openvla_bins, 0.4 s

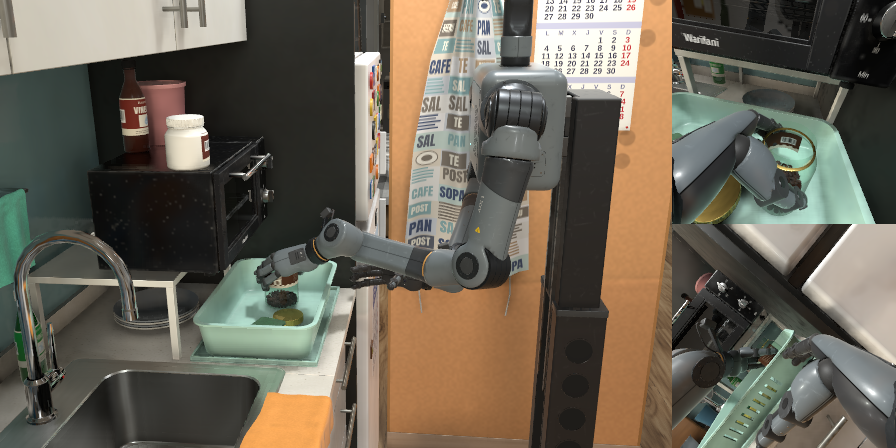R 91 138 1672, -70 22 -68, -72 -20 67, 96, tips 17 -13 122, 29 106 123, 6 107 125, -18 107 121. L -133 122 1672, -22 49 84, 95 -10 31, 85, tips 17 0 124, 29 -106 123, 6 -98 124, -17 -92 121. Camera 689, -2 -96 -29

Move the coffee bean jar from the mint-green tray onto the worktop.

128 128 128 128 128 128 255 128 128 128 128 128 128 128 128 128 128 128 128 129 125 127 128 128 128 169 130 95 122 127 147 131 128 140 128 128 126 128
